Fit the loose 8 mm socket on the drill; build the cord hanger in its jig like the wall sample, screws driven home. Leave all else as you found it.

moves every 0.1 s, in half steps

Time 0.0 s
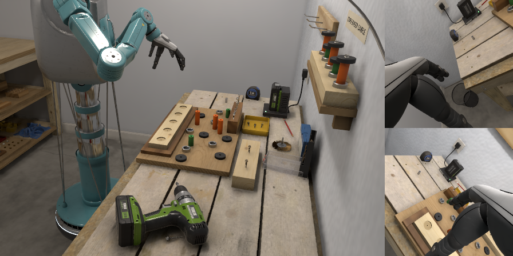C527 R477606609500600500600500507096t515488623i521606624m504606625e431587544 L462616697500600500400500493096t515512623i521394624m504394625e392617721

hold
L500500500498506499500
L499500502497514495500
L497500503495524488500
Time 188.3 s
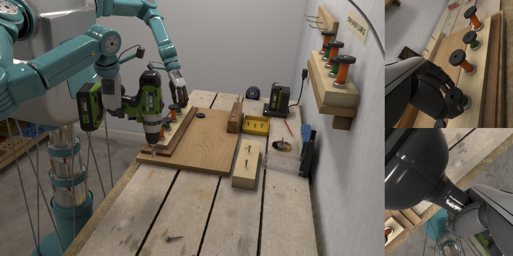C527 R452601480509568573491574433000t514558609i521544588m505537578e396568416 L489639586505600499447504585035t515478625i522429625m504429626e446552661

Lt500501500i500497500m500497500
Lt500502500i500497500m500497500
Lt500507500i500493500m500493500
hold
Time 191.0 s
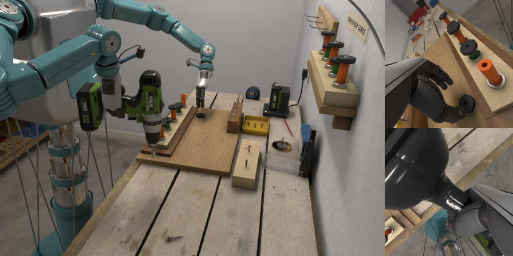C527 R452601480509568573491574433000t514558609i521544588m505537578e396568416 L513642600500600500510500599051t515486625i521420625m504420626e460561645

L499506502
L500516503
L502530501
L500540500
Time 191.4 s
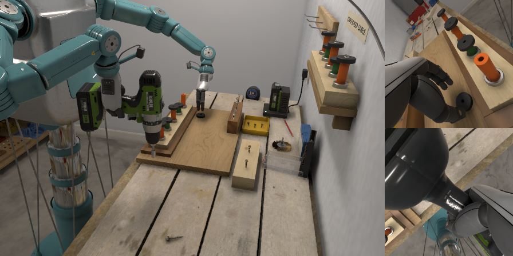C527 R452601480509568573491574433000t514558609i521544588m505537578e396568416 L513647600500600500510500599051t515486625i521420625m504420626e461563643

L497546500
L499544502
L500534500
L502522501
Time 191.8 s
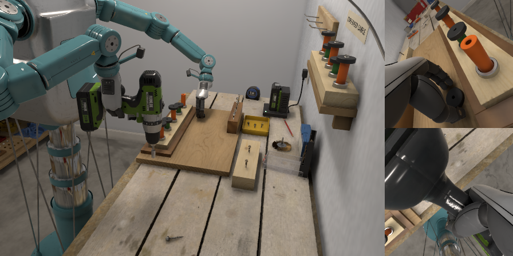C527 R452601480509568573491574433000t514558609i521544588m505537578e396568416 L513655600500600500510500599051t515486625i521420625m504420626e462569639

L499510502
L499504502
Le504494498
L499500502m500501500
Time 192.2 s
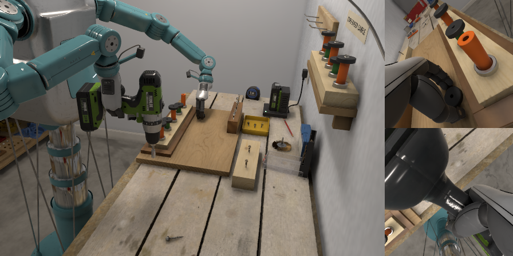C527 R451601480509568573491574433000t514558609i521544588m505537578e396568416 L513656600500600500510500599051t515486625i521420625m504419626e462569638

hold
hold
Lt500493500i500506500m500506500
Lt500488500i500511500m500511500
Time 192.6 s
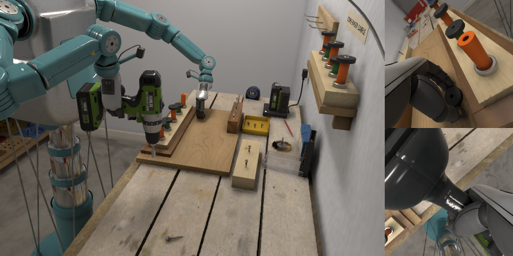C527 R452601480509568573491574433000t514558609i521544588m505537578e396568416 L513656600500600500510500599045t515483625i521423626m504423626e462569638

Lt500488500i500512500m500512500
Lt500494499i500504499m500502499
Lt501489497i500506498m500502498
Lt501484496i500508498m501504498
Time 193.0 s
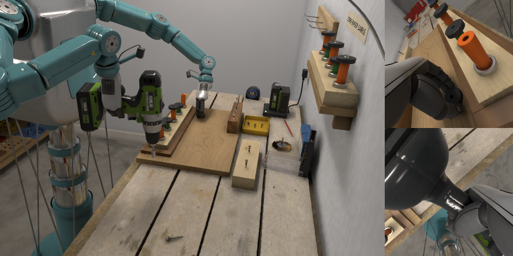C527 R452601480509568573491574433000t514558609i521544588m505537578e396568416 L513656600500600500510500599034t515478624i521429625m504428625e462569638

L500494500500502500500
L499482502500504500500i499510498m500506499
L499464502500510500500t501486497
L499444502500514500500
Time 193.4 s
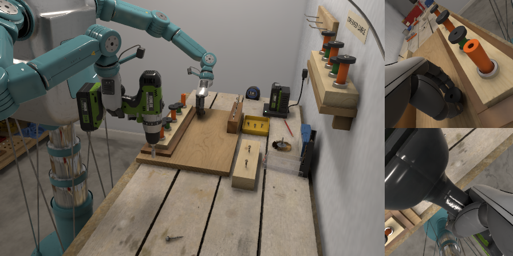C527 R452601480509568573491574433000t514558609i521544588m505537578e396568416 L513651600500600500515500599033t515477624i521429625m503429625e462567639

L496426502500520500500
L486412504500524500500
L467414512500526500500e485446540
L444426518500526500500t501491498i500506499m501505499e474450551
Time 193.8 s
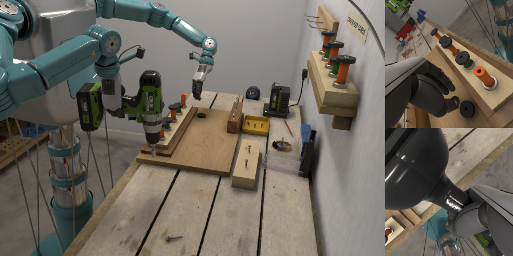C527 R452601480509567573491574433000t514558609i521544588m505537578e396568416 L509634601501600500532499595012t516464621i520439623m504434624e461557645

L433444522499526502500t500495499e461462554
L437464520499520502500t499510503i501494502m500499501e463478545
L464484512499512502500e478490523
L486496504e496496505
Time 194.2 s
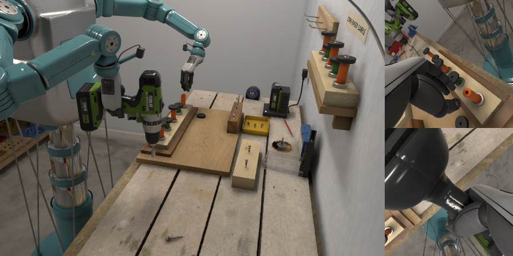C527 R451601480509568573491574433000t514558609i521544588m505537578e396568416 L498627605501600500543500590021t515470624i521435625m504434625e454552654

hold
hold
hold
L506506499500498500500t500503500i500498500m500497500
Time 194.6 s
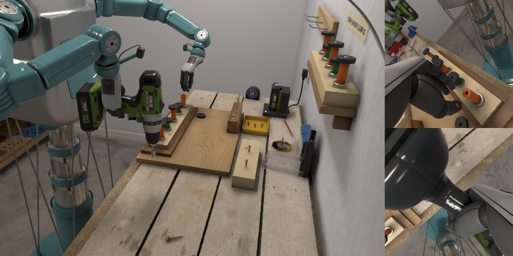C527 R452601480509568573491574433000t514558609i521544588m505537578e396568416 L498627604500600500543500590024t515473624i521433625m504434625e454552654

L517516496500494500500t500508500i500492500m500492500
L532532490500486500500t500513500i500487500m500487500
L543544486500482500500
L550550484500480500500
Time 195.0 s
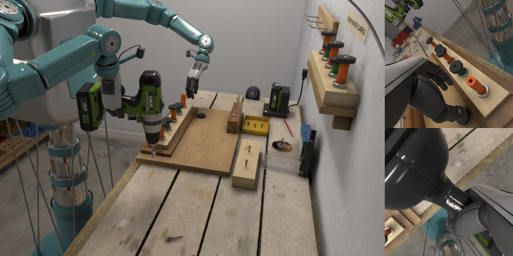C527 R452601480509568573491574433000t514558609i521544588m505537578e396568416 L504633602500600500536500593046t515483624i521422625m504422625e458555649

L551548482501480498500
L540538486501482498500
L528526492500488497500
L513512497
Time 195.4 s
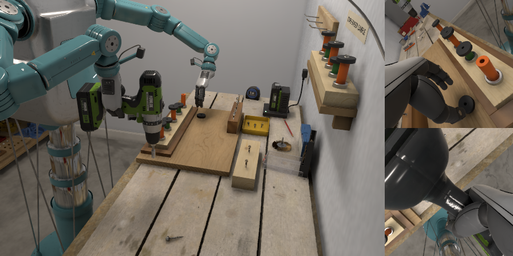C527 R452601480509568573491574433000t514558609i521544588m505537578e396568416 L514642599500600500524500597051t515486624i521420625m504420625e463561641

L503504500500498500500
hold
L499500502500500500500
hold
L499504502
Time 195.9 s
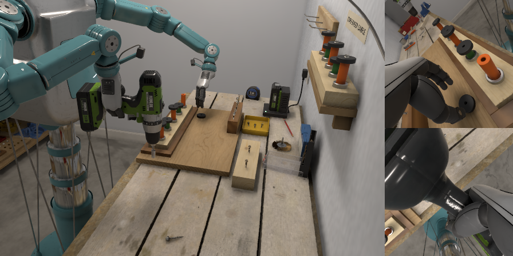C527 R452601480509568573491574433000t514558609i521544588m505537578e396568416 L514642599500600500523500597051t515486624i521420625m504420625e463562640

L499510502
L499522502
L499534502
L500544500
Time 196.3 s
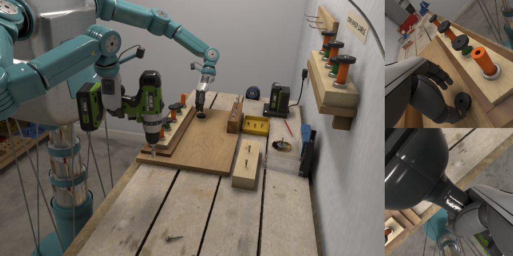C527 R452601480509568573491574433000t514558609i521544588m505537578e396568416 L514647599500600500523500597051t515486624i521420625m504420625e463565638

L500546500e507524472
L499540502
L499528502
L499516502
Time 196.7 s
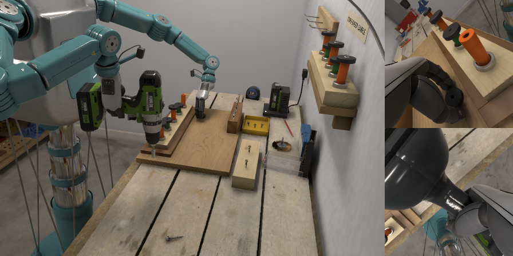C527 R452601480509568573491574433000t514558609i521544588m505537578e396568416 L514656599500600500523500597051t515486624i521420625m504420625e464570633

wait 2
L499500502
hold
Lt500497500i500503500m500502500
Lt500491500i500508500m500508500
Lt500488500i500512500m500511500
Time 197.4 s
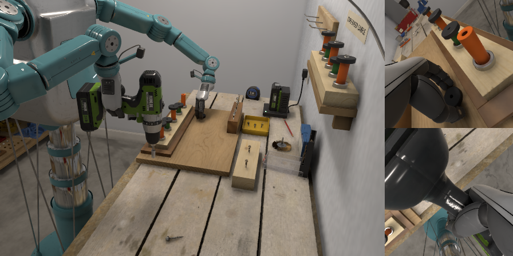C527 R452601480509568573491574433000t514558609i521544588m505537578e396568416 L514656599500600500523500597048t515485624i521422625m504421625e465570633

Lt500497500i500504500m500504500
Lt500497500i500501500
Lt501491498i499504499m500501499
Lt501485497i499508498m500503499
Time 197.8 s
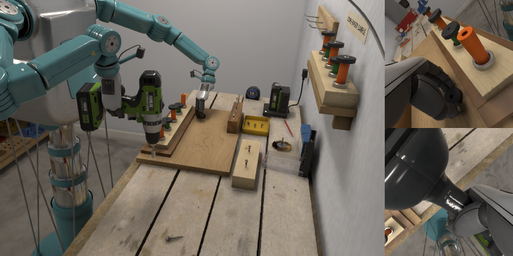C527 R452601480509568573491574433000t514558609i521544588m505537578e396568416 L514656599500600500523500597034t516477624i521428625m504427625e464570633

Lm500504499
L500498500t501486497i500510498m500506499
L500488500500502500500t500491498i500507499m501505499
L499474502500504500500
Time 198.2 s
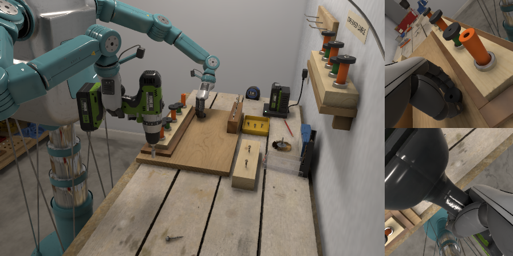C527 R452601480509568573491574433000t514558609i521544588m505537578e396568416 L514654599500600500524500597033t515476624i521429625m504428625e465570633

L499452502500508500500
L496434502500512500500m500504499
L489418504500516500500
L475410508500516500500e487442547
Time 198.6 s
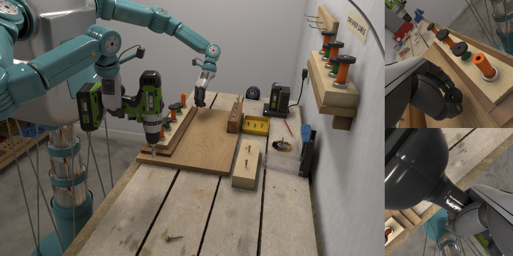C527 R452601480509568573491574433000t514558609i521544588m505537578e396568416 L512640600500600500533500594033t515477624i521429625m504428625e464562639

L453420516500518500500t501490498e473444558
L433436522499518502500t501488498i500507499m500505499e461454563
L427456526499516502500t501486497i499508498
L434468523499512502500i499509498
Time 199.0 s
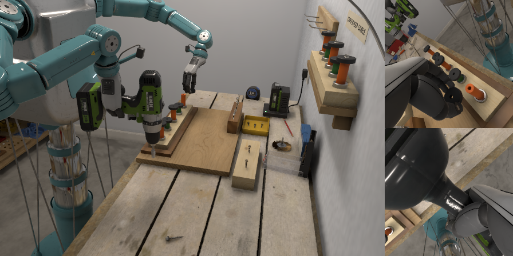C527 R451601480509568573491574433000t514558609i521544588m505537578e396568416 L499628604501600500544499590033t515476624i521430625m504428625e457552652

L450480516499510502500t501485497i499510498m500507499
L467486509499508502500t501487497i500508498m500506498
L482494506t501489498i500507499m501505499
hold
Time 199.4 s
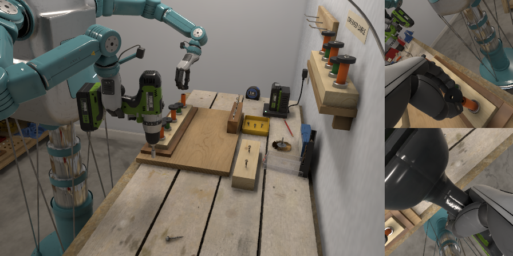C527 R452601480509568573491574433000t514558609i521544588m505537578e396568416 L494625606500600500548500588032t515477624i521430625m504428625e451550657

L499500502
hold
hold
L497512500498500499500
L496524502
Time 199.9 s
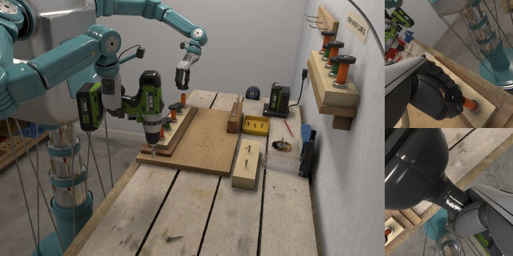C527 R452601480509568573491574433000t514558609i521544588m505537578e396568416 L493626606500600500548500588033t515477624i521430625m504428625e451551657

L496526502498500499500
L497522500
L500516500
L499514502
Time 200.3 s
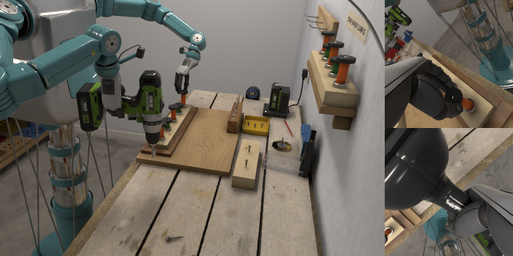C527 R452601480509568573491574433000t514558609i521544588m505537578e396568416 L493631606500600499548501588033t515477624i521430625m504428625e452553656

L499510502
L499508502
hold
hold
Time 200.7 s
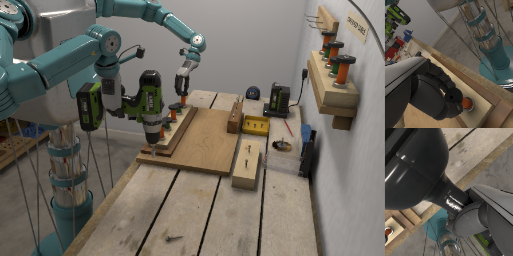C527 R452601480509568573491574433000t514558609i521544588m505537578e396568416 L493633606500600499548501588033t515477624i521430625m504428625e452554656

hold
Lt501494499i500503499m500502499
Lt500499500i500501500m500501500
Lt500501500i500499500m500499500
Lt500502500i500498500m500498500
Lt500502500i500498500m500497500
Lt500502500i500497500m500497500
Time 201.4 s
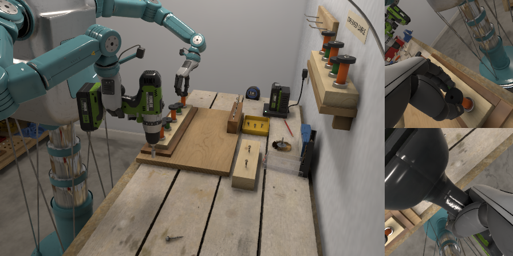C527 R452601480509568573491574433000t514558609i521544588m505537578e396568416 L493633606501600499548501588038t515479625i522428626m504426626e452554656

Lt500505500i500494500m500496500
hold
hold
hold
L502494501498496499500
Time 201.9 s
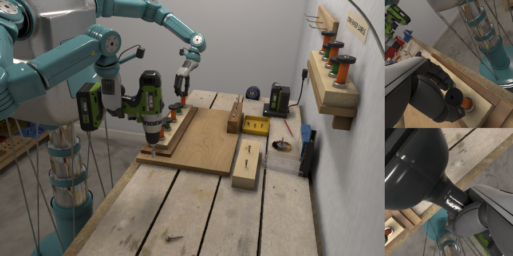C527 R452601480509568573491574433000t514558609i521544588m505537578e396568416 L493633606501600499548501588047t515484625i522422626m504422626e452554656

L504484501498490499500i499500500
L520476501498478499500
L544474500500466497500e502486501
L568476499500456497500e512488492
